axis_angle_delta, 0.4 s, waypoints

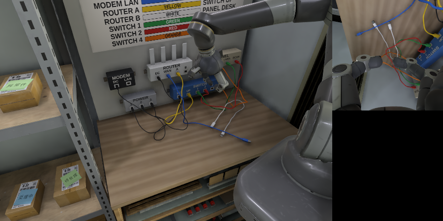R 537 -157 265, 2 -33 -94, 100 -6 4, 20, tips 0 -23 158, 30 125 157, 0 21 160, -30 123 159. Base. Camera 2 438 711, 68 -44 -59, -56 -82 -4

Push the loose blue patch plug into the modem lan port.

position: -7.6 -4.5 -3.8; rotation: 0.16 -0.08 -0.98 31.3; gripper: 2.0; thumb: 0.0 0.0 0.0; index: 0.0 0.0 0.1; middle: 0.0 0.0 0.0; ring: 0.0 0.2 -0.2
base: 0.0 0.0 0.0
